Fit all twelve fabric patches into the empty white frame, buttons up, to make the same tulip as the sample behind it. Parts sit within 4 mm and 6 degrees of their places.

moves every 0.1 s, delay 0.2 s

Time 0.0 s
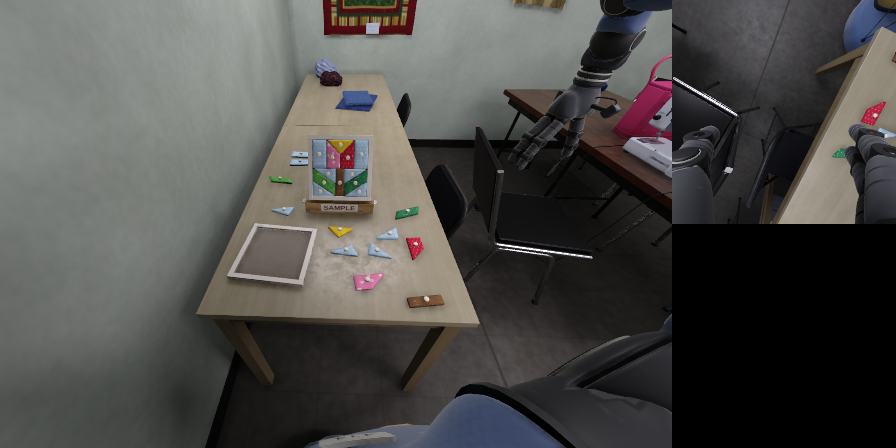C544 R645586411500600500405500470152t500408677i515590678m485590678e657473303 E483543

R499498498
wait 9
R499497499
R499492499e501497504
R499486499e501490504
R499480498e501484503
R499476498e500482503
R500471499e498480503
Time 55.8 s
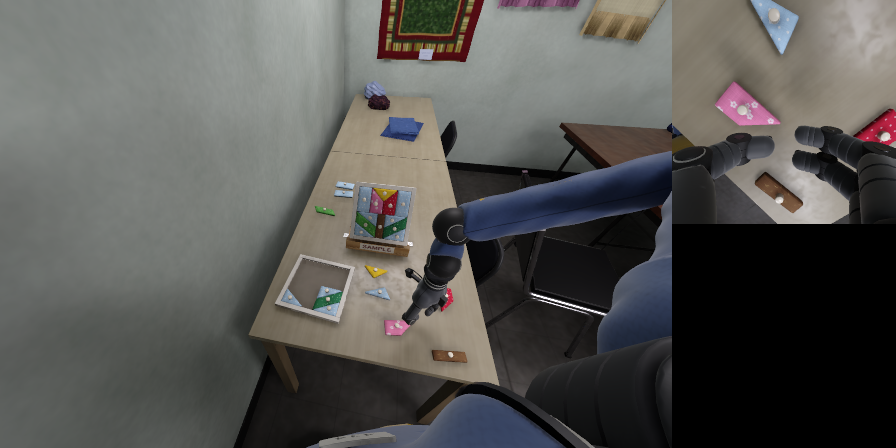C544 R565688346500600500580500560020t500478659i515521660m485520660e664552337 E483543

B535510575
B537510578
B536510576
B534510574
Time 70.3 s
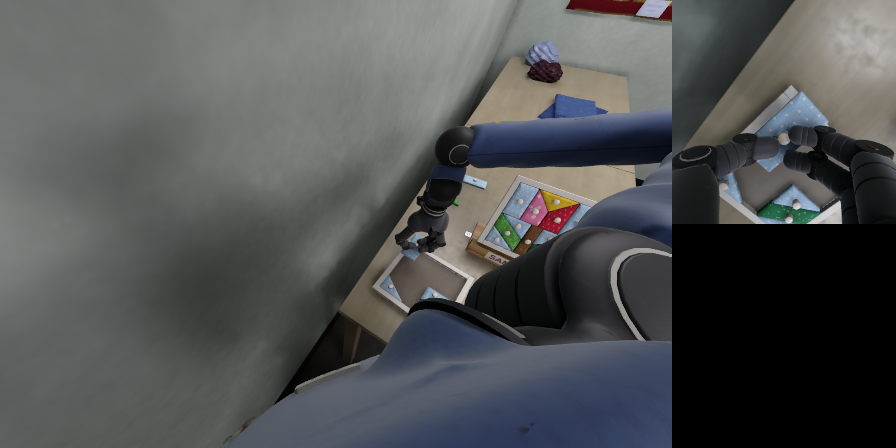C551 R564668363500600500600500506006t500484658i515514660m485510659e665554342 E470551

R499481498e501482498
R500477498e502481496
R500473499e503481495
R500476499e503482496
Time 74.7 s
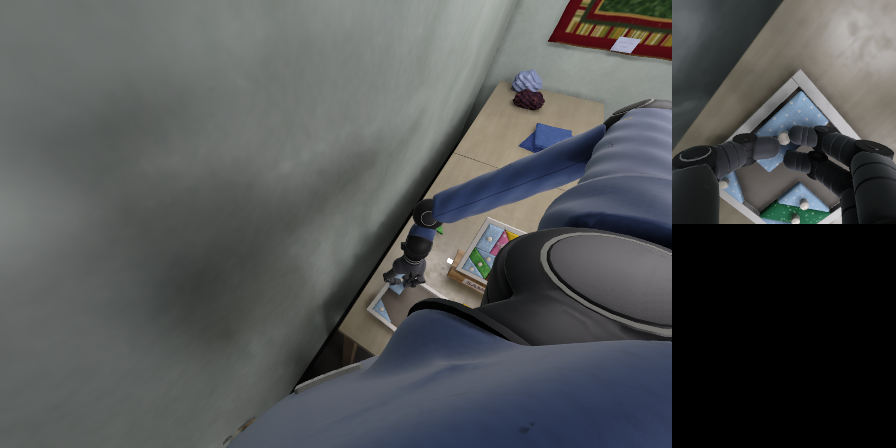C551 R562721357500600500600500506006t500484658i515514660m485510659e648566361 E470551

hold
hold
R500501499
R500504499
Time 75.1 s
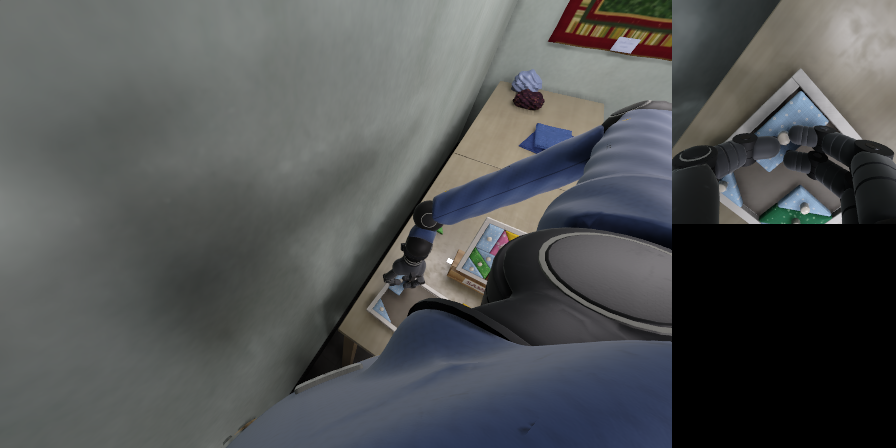C551 R562722357500600500600500506006t500484658i515514660m485510659e648567361 E470551

R500506499
R500507499
R500507499
R499506499
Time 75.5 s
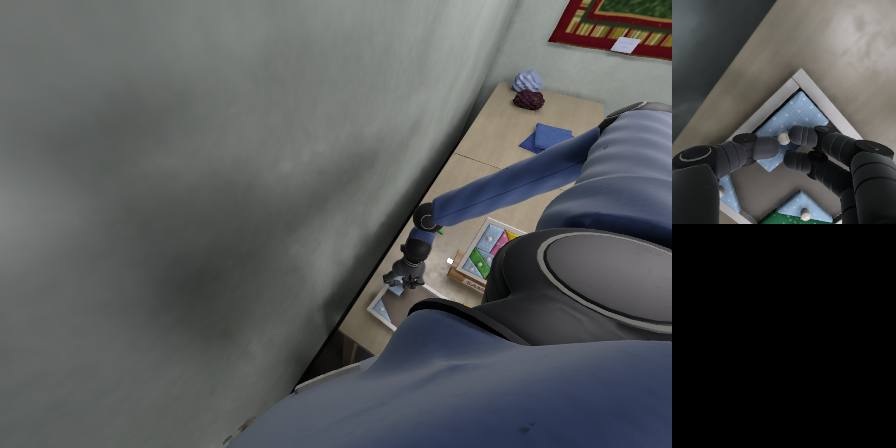C551 R562725357500600500600500506006t500484658i515514660m485510659e647568362 E470551

R499505499
R500503500
R500500501
R499499502
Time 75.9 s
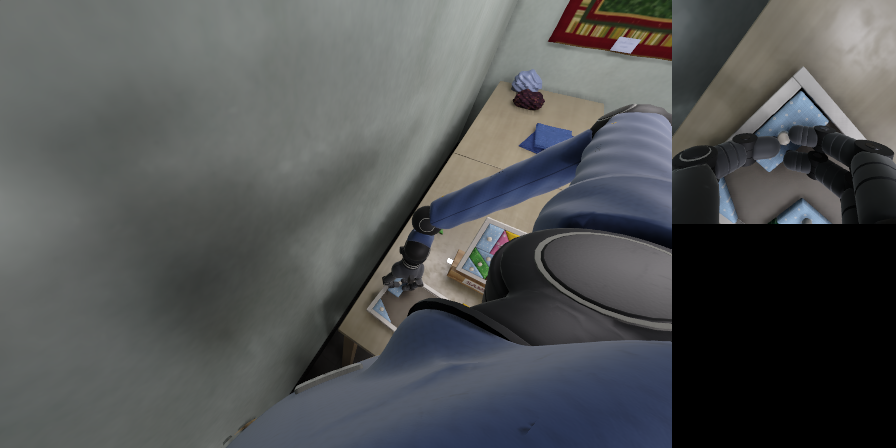C551 R562728357500600500600500506006t500484658i515514660m485510659e645569363 E470551

hold
hold
Rt500501500
Rt500501500i500499500
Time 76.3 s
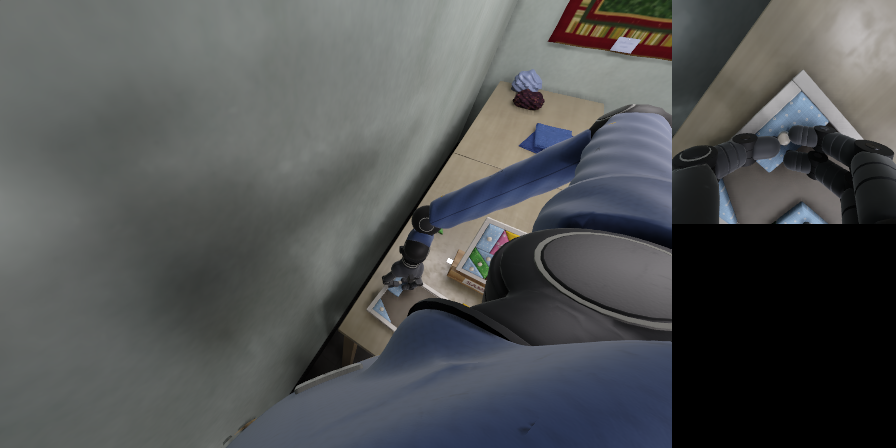C551 R562728358500600500600500506005t500484658i515514660m485510659e645570363 E470551

Rt500499500i500501500m500501500
Rt500498500i500502500m500503500
Rt500496500i500504500m500504500
Rt500496500m500504500
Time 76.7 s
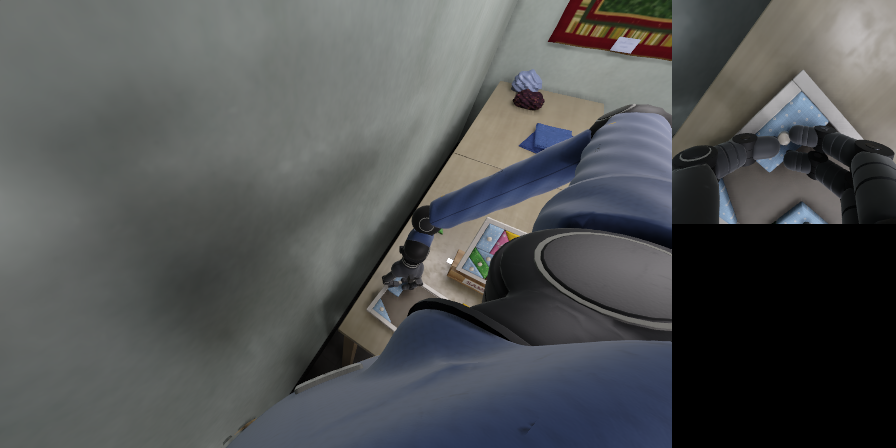C551 R562728358500600500600500506007t500484659i515515661m485511659e645570363 E470551

Rt500498500m500505500
hold
Rm500503501
hold
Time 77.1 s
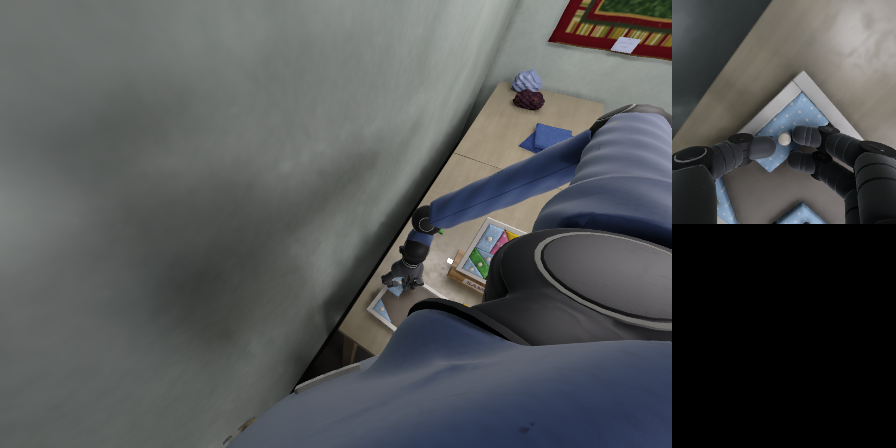C551 R562728358500600500600500506014t500480659i515518661m485516659e645570363 E470551

hold
E500506
E500518
E500529
E500526
hold
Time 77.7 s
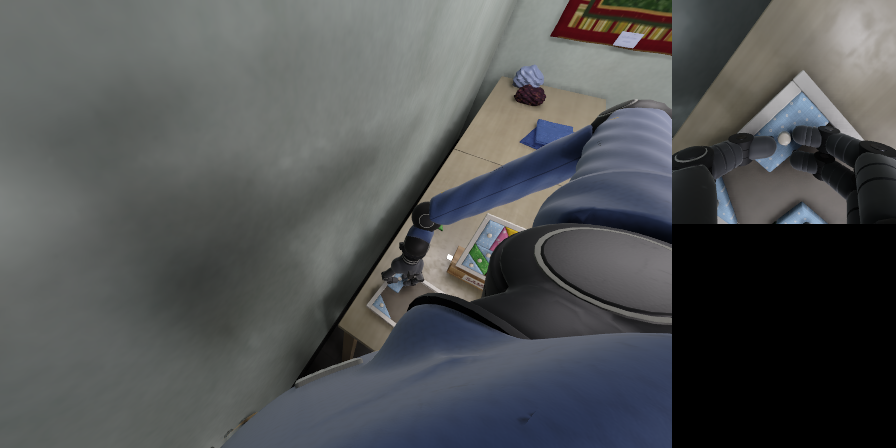C553 R562728359500600500600500506015t500480659i515518661m485518660e645569364 E470553

hold
hold
hold
hold
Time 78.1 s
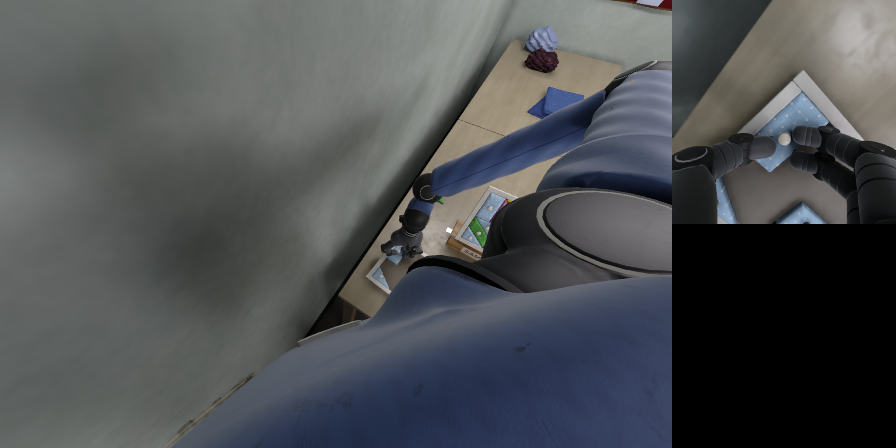C558 R562726360500600500600500506015t500480659i515518661m485518660e645568365 E470558

hold
R500493499t500499500i500501500m500502500
R500487500t500498500i500502500m500503500
R504479505500504500500
R508474512500509499500
R514479521500519499500
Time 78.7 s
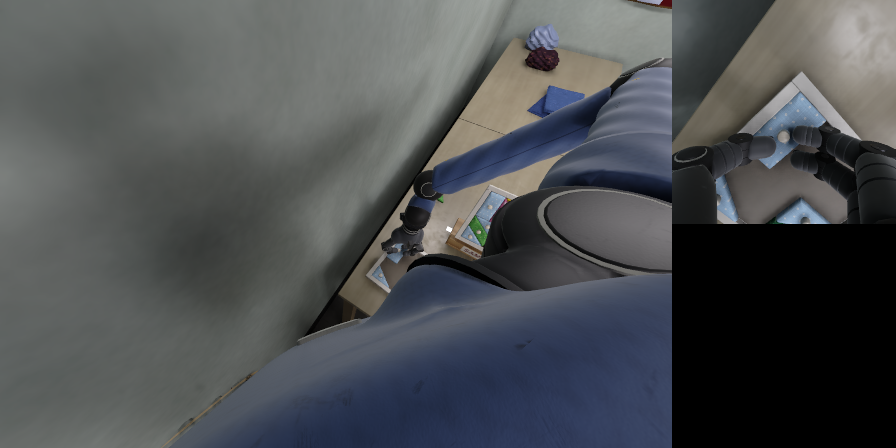C558 R562724360500600500600500506017t500480659i515519661m485519660e647566364 E470558

R518489528500529500500
R520495530500533500500e511491489
R519497529500534500500e505492494
R518498528500535499500e506494495
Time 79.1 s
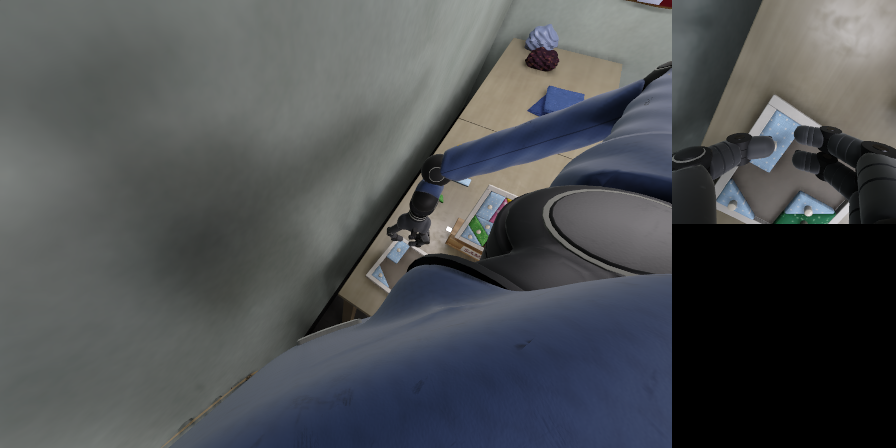C558 R568716370500600500597500477019t500478659i515520661m485520660e653562358 E470558

R518499528500535499500
R518499527500534500500
R518498527501534500500
R519498526501535499500
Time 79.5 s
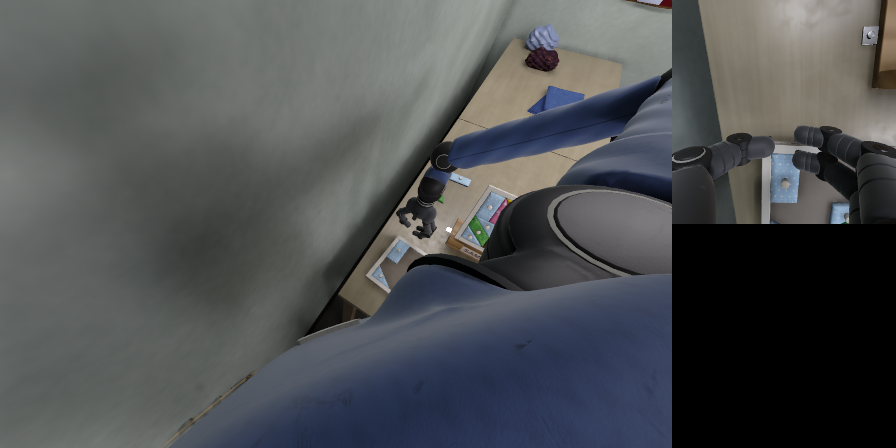C558 R576716383500600499572499430020t500478659i515520661m485521660e655559355 E470558

R518498527500534499500
R518498527500534500500
R518498527501535500500
R518498527501534499500
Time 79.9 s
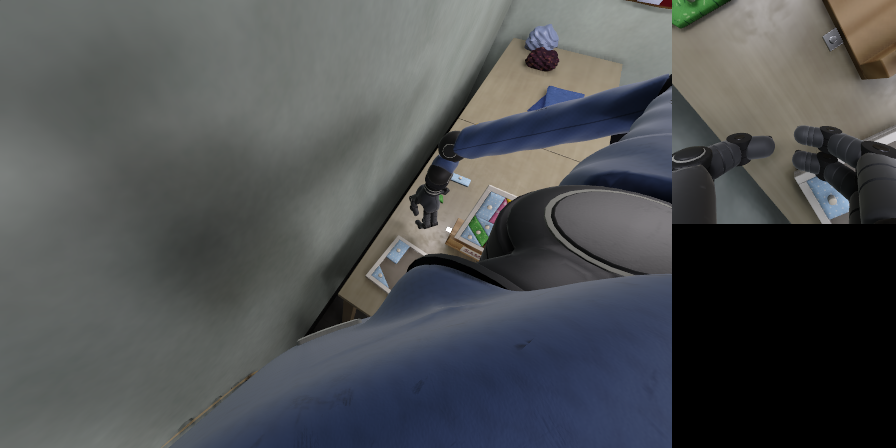C558 R585716396500600499526499403020t500478659i515520661m485521660e656559354 E470558

R518498528500534499500
R518499527500535500500
R519499527501535499500e495499507
R518498528501534499500
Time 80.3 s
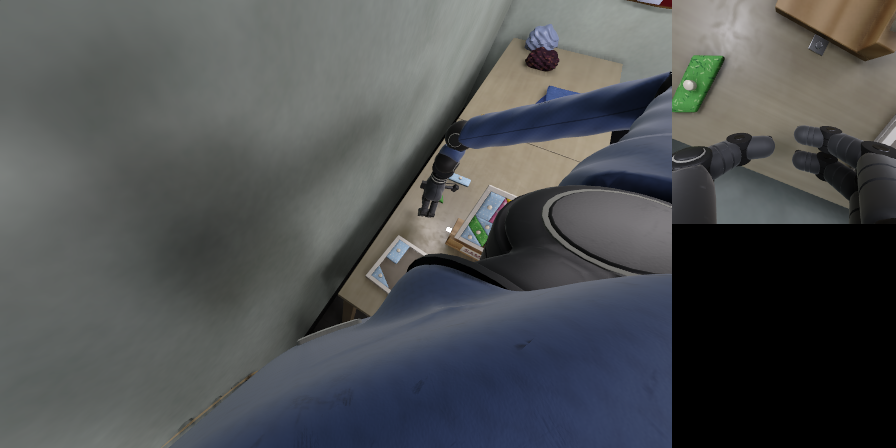C558 R593716408500600499473499404020t500478659i515520661m485521660e656559354 E470558

R518497529501535500500
R519498527500535499500
R518498526500534499500
R517498526501534500500
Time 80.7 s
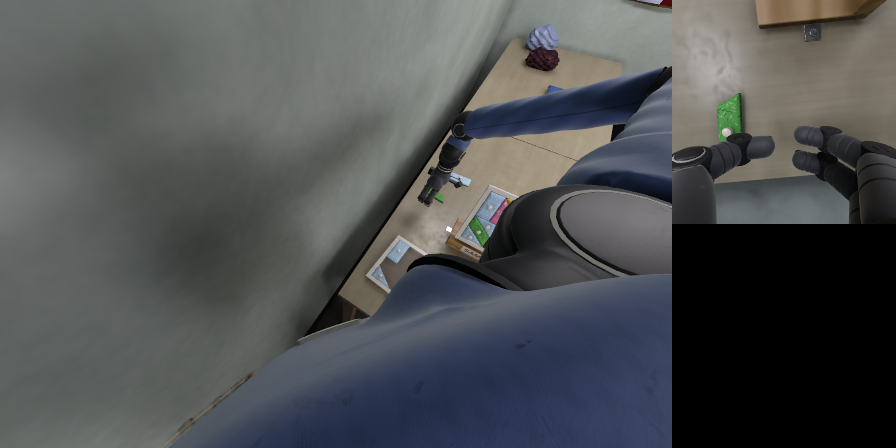C558 R601716421499600499427499432020t500478659i515520661m485521660e655559356 E470558

R517498525501532500500
R516498522500528499500
R512498518500523499500
R508499511501516499500
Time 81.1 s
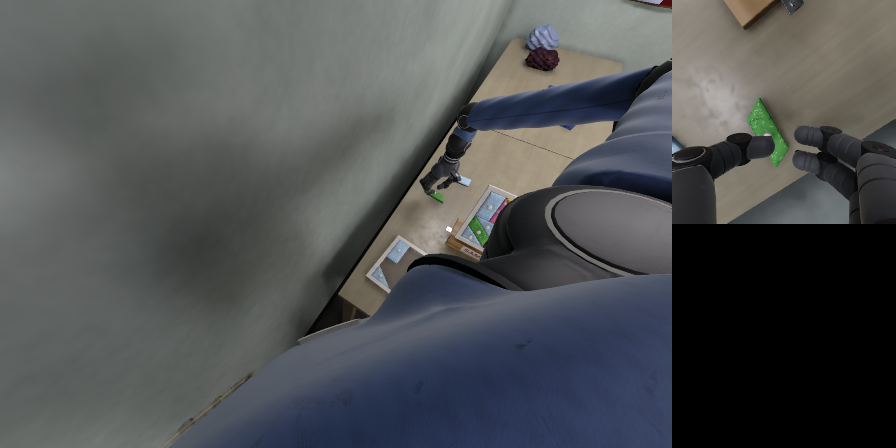C558 R609716433499600499403499478020t500478659i515520661m485521660e652560358 E470558

R504500505501509500500
R501499501501504500500
hold
R500498499
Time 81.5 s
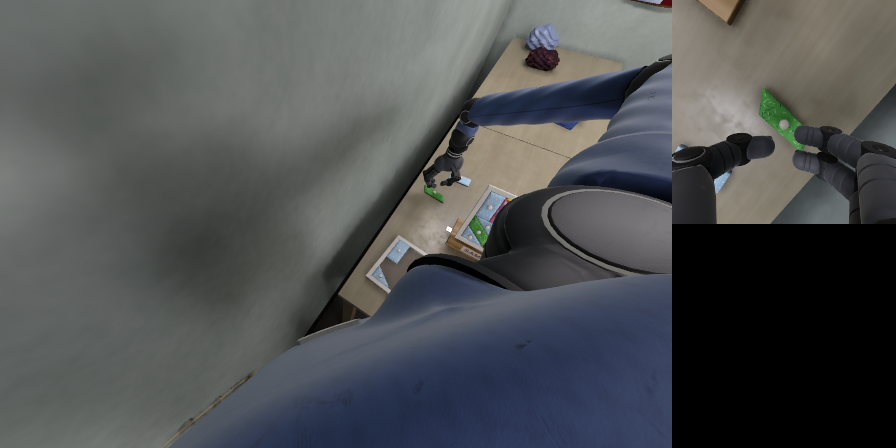C558 R613716439499600500400499504020t500478659i515520661m485521660e650562360 E470558

hold
R500499499
R500503498
R499508498
R499513499e489506511
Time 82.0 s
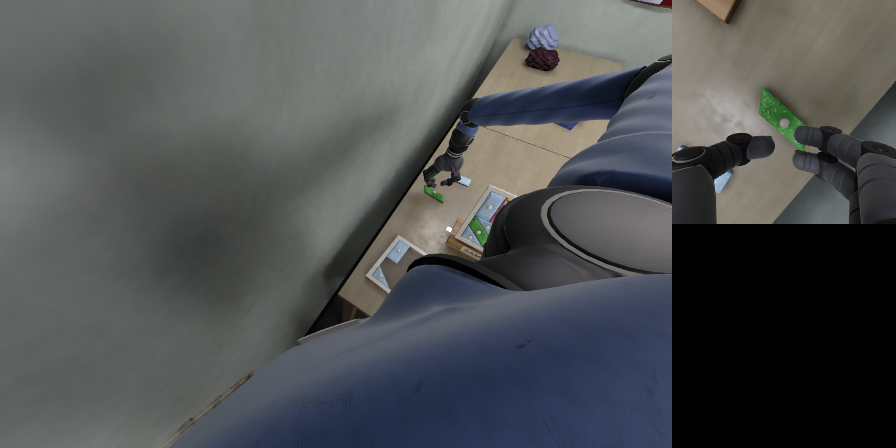C558 R613716440499600500400499505020t500478659i515520661m485521660e650562360 E470558

R499516500
R498517500
R500516498
R500511498
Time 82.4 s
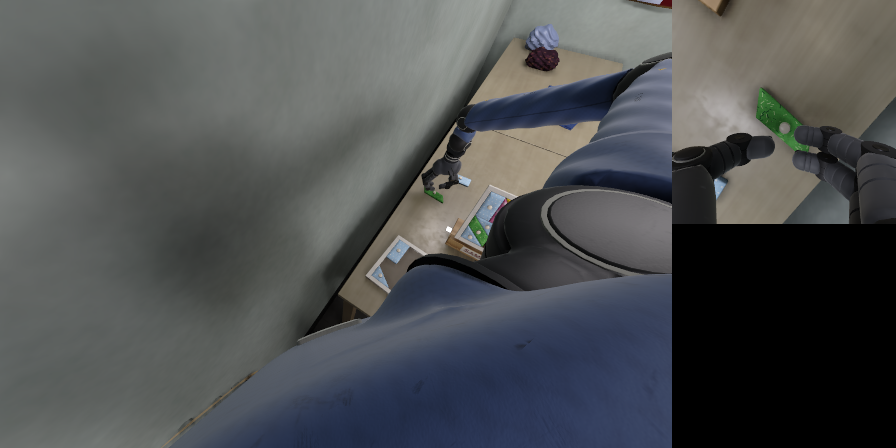C558 R613723440499600500400499505020t500478659i515520661m485521660e647564363 E470558

R499506498
R499502498
Ri500501500
Rt500505500i500496500m500496500
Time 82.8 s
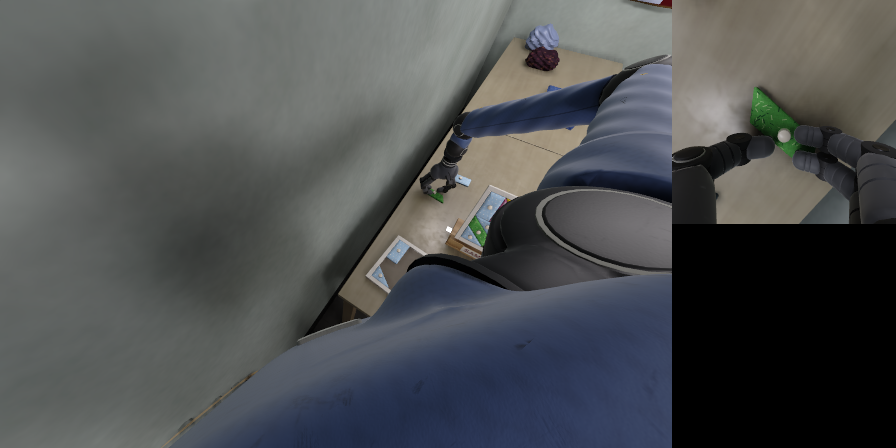C558 R613729440499600500400499505019t500478659i515520660m485521660e645566365 E470558

Rt500506500i500495500m500495500
Rt500505500
Rt500503500i500495500m500495500
Rt500503500i500495500m500495500
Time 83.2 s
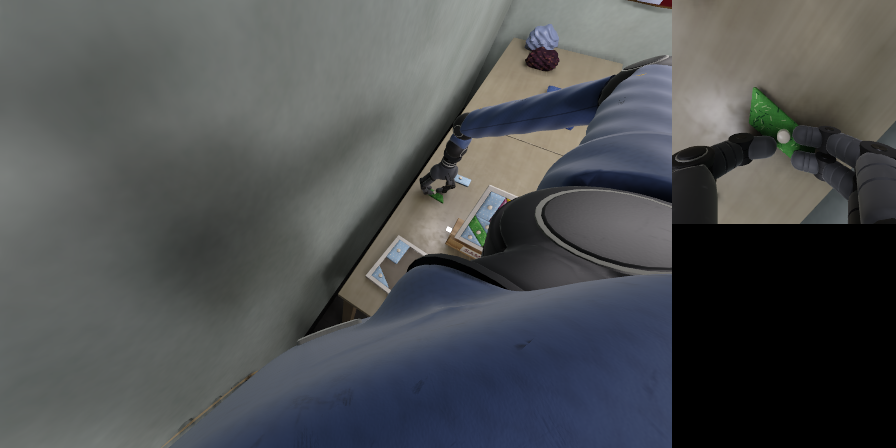C558 R613729440499600500400499505013t500482658i515517660m485518660e645567365 E470558

Rt500498500i500501500m500495500
Ri500501500m500495500
Rm500495500
Rt500501500i500499500m500501500
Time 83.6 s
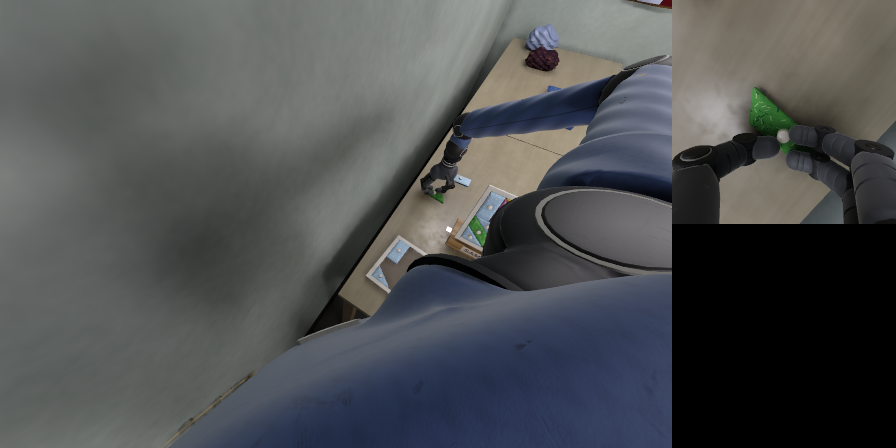C558 R613729440499600500400499505007t500484659i515514660m485512660e645567365 E470558

Rt500502500m500501500
hold
Rt500502500i500498500
Rm500499500
R500499499
hold
R500498499i500498499
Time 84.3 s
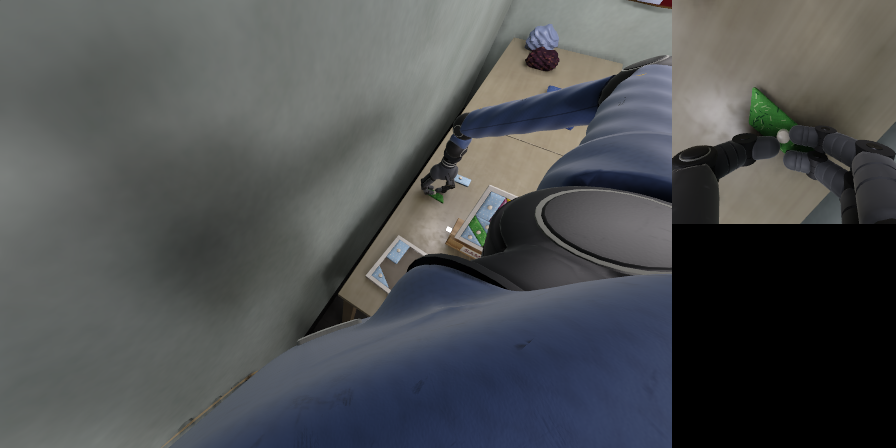C558 R613729440499600500400499505006t500484658i515515660m485510660e645567365 E470558

R500494499
R499487498
R497476494
R492468488500501500500
R483473473500503500500
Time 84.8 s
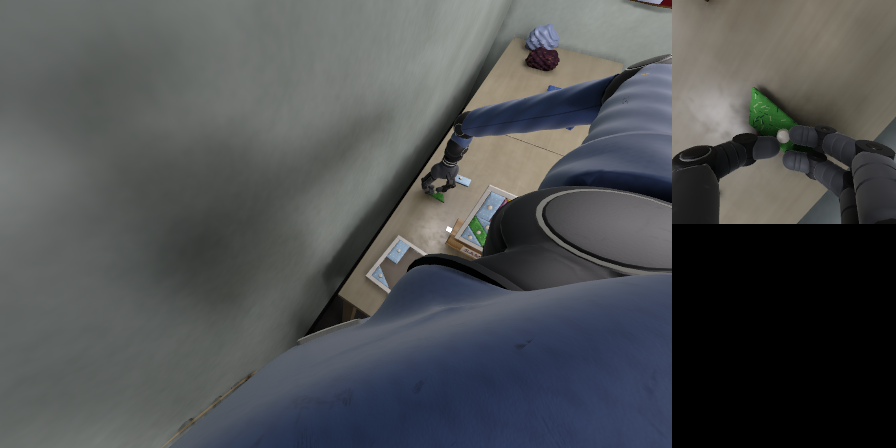C558 R613727439499600500400499505005t500484659i515514660m485509660e646565364 E470558

R473483458499505500500
R468491451499507500500
R467496449499508500500
R467499448499509500500
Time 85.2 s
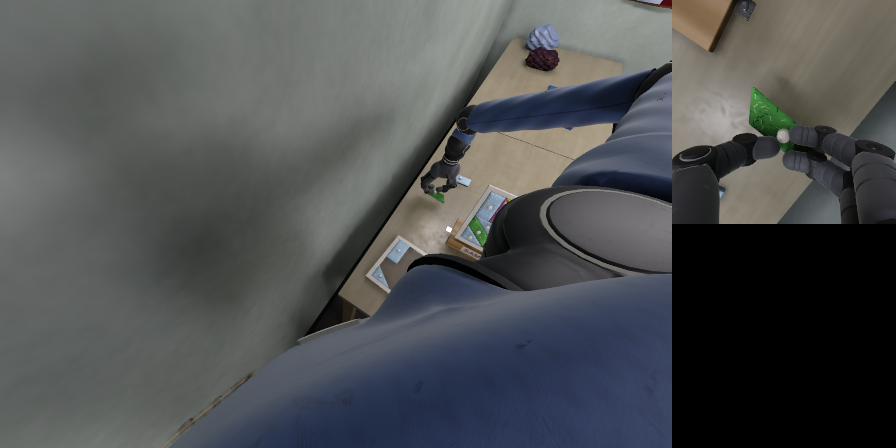C558 R606716429500600500400499509005t500484659i515514660m485509660e653560357 E470558

R467499449500509500500
R467499449500508501500
R467499448499508501500e500501500
R468499448499508500500e498501503
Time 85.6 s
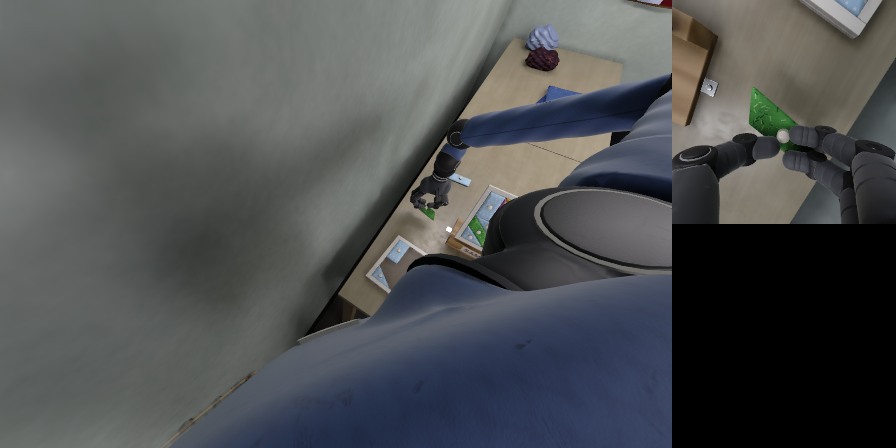C558 R592716406500600501403500522005t500484659i515514660m485509660e657560352 E470558

R467499449499508500500e497504504
R468499449499508501500e495505505
R467499448500509501500
R468499449500509500500
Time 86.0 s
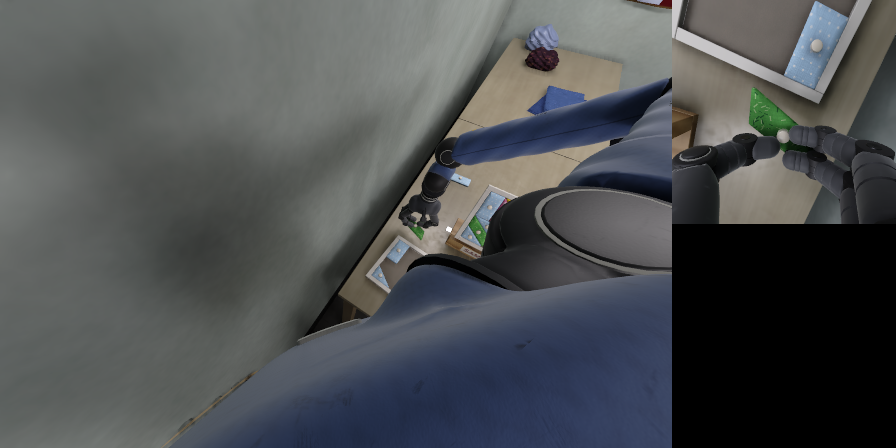C558 R577716384500600500406500535005t500484659i515514660m485509660e657560353 E470558

R468499448499508500500
R467499449499508500500
R469500451500508500500e482515518
R474503459500507500500e480515518
